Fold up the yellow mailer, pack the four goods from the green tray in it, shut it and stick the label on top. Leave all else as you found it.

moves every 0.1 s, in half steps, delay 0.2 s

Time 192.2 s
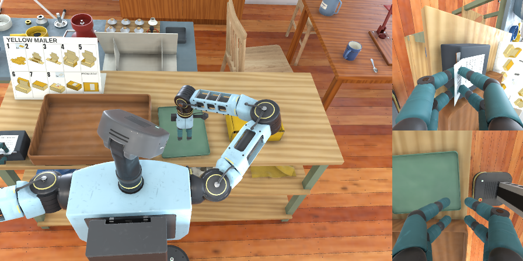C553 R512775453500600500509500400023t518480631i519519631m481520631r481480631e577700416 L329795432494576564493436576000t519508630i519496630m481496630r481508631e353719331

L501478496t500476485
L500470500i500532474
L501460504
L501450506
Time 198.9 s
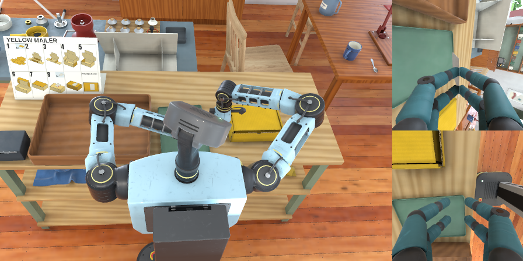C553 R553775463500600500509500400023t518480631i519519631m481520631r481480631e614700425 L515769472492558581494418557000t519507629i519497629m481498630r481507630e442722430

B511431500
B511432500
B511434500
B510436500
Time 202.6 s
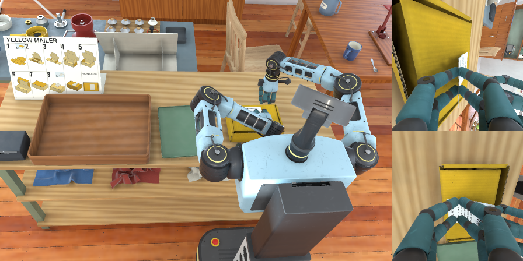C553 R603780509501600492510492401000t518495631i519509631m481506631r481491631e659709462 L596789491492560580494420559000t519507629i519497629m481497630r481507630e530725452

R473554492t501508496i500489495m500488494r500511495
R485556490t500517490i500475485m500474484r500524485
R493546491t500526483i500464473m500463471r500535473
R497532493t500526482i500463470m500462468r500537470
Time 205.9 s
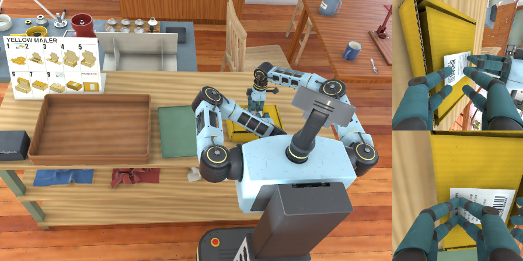C553 R594793508500600493510493401000t519497629i519507631m481504631r481495630e649718463 L597787483492560580494420560017t519517631i519484631m481483631r481517631e532725452

R503492478516500500500 L507516428
R504496470 L506534432e557488498
R502504474 L505560452e549510497
R502512484e502502500 L502574476
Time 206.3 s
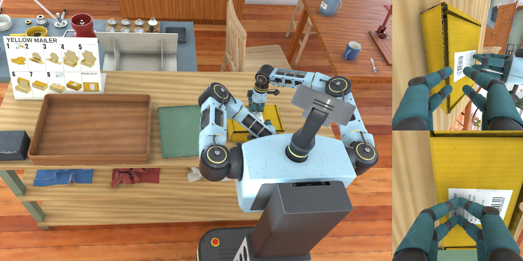C553 R594792507500600500510500400000t519497629i519507631m481504631r481495630e653714463 L598788474493560580494420559017t519517631i519484631m481483631r481517631e538721452

R499512494e496504499 L498570500
R499510496 L496554514
R499510490 L498532516
R501510482 L498516516
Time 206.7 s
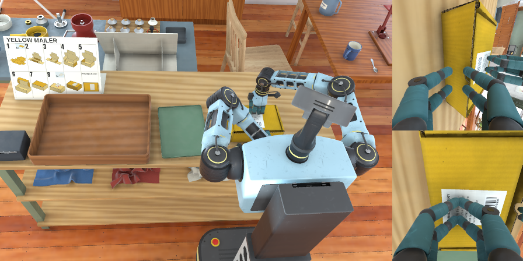C553 R595793504500600502510502401000t519497630i519506630m481504630r481495630e655713462 L598800469492560580494420559017t519517631i519484631m481483631r481517631e545724452

R502508472m500463469
R503508466 Lt500502500r500502501
R503508464 Lr500503501
R504508462 Lt500503501
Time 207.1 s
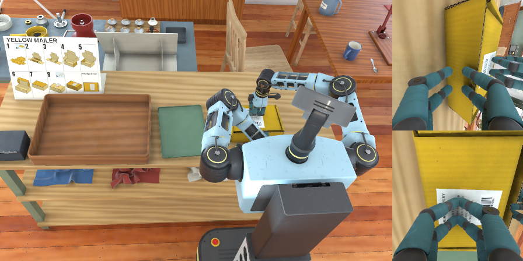C553 R595793501500600502510502401000t519497630i519506630m481504630r481494630e656712462 L598803470492560580494420560015t519515631i519484631m481483631r481515630e546726452

R504508460 Lt500504501r500504501
R504508458
R504508460 Lt500504501r500505502
R504508462 Lt500505501r500505502
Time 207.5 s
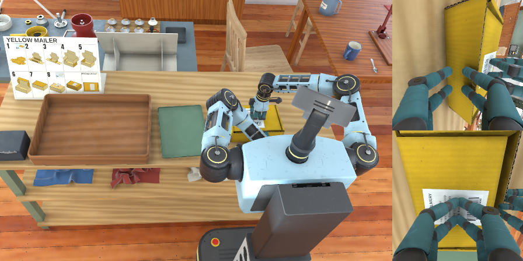C553 R595793495500600502510502401000t519497630i519506630m481504630r481494630e658710462 L598803470492560580494420560015t519515630i519484631m481483631r481515630e545726452

R503506464 Lt499505502r500506502
R503506468
R503500478 L498496498r500506502
R504490486i500464472m500464470r500535472 L497488492498500500500t500511501i500493500m500494500r500512501
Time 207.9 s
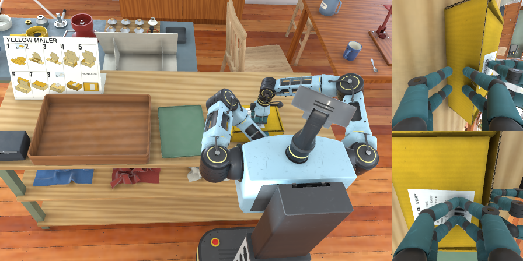C553 R596793489500600502510502401000t519497630i519506630m481504630r481495630e661708461 L598803470492560580494420560016t519516631i519484631m481483631r481516631e545726452

R517474492t500511493i500477485m500477484r500522485 L488470486492500499500t500518500i500488500m500489500r500519500
R535458493t500483502i500509500m500511500r500490500 L476448482486500500500t500517499r500517499
R568448492t500466502i500534501m500536501r500466501 L457426488478500499500t500512499i500493500r500505499
R596446494t500468502i500537501m500538501r500464501e590464469 L440410497470500498500i500493500m500492500r500502499
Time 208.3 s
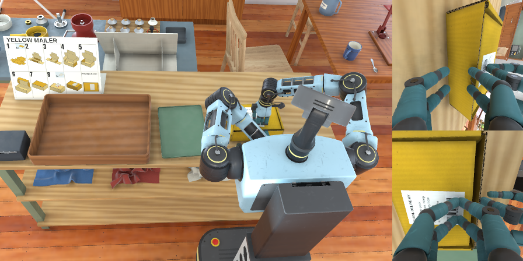C553 R598791488500600502510502401000t519496630i519506630m481504630r481494630e663707461 L597801469492562578493422562036t518529632i519477631m481477631r481528632e544725452

R618446493t500473500 L422410511460500496500t500509500i500484500m500484500r500510500
R628446495t500487499 L408416521454500497500t500507500
R628446495 L397430527448500496500
R622450494r500497500 L388440532446500494500
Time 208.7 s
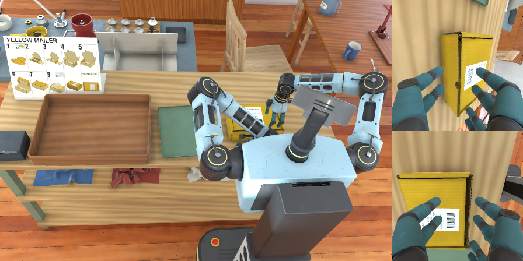C553 R614782487499600502510502401062t519461632i519539631m481539632r481461631e677701456 L587787469493576565493435575059t518540631i519465631m481465631r481536631e527714451

R600458495 L386446534446500494500
R574470495m500501500 L390450534449500492500
R543482496 L411458527456500494500t500499500
R520492499 L434470521468500495500
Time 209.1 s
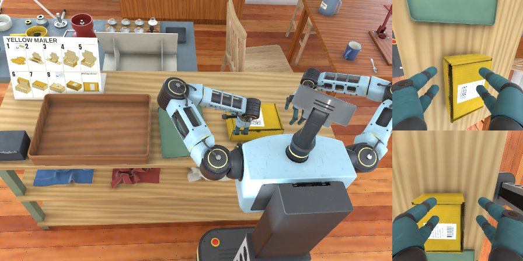C553 R634774486499600502510502401069t519457631i519543631m481542631r481457631e695699445 L568778474496592538491461592070t518544631i519457631m481457631r481543631e501706440

L462482511482500497500
Le497494493
hold
hold
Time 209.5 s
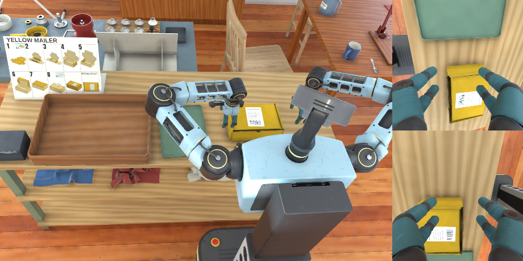C553 R638773486500600502510502401069t519457631i519543631m481543631r481457631e699700442 L557773477499598521491479597069t518543631i519457631m481457631r481543631e491706432

hold
hold
hold
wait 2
L499498496
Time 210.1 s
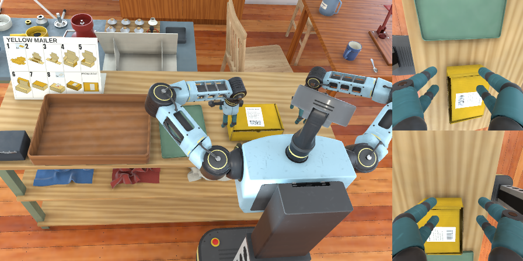C553 R638773486500600502510502401069t519457631i519543631m481543631r481457631e699700442 L557773477498598521490479597069t518543631i519457631m481457631r481543631e491705432

hold
hold
L498500498500500502500
hold
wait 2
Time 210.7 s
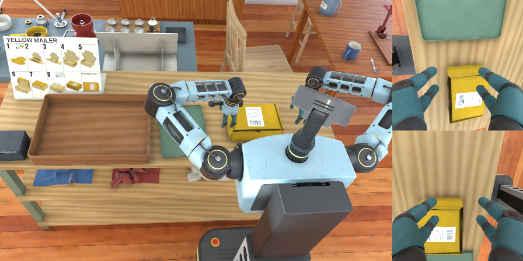C553 R638773486500600502510502401069t519457631i519543631m481543631r481457631e699700442 L557773477498598521491479597069t518543631i519457631m481457631r481543631e490705432

hold
hold
hold
hold
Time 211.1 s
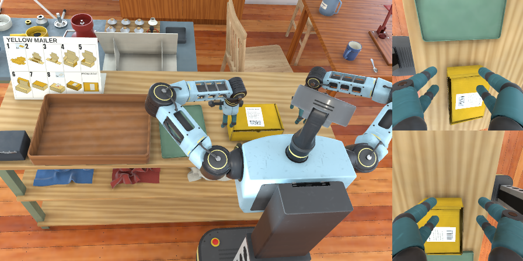C553 R638773486500600502510502401069t519457631i519543631m481543631r481457631e699700442 L557773477498598521491479597069t518543631i519457631m481457631r481543631e491704432

hold
hold
hold
hold
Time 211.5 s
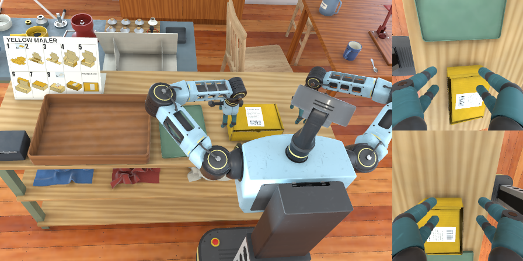C553 R638773486500600502510502401069t519457631i519543631m481543631r481457631e699700442 L557773477498598521491479597069t518543631i519457631m481457631r481543631e491704432

done
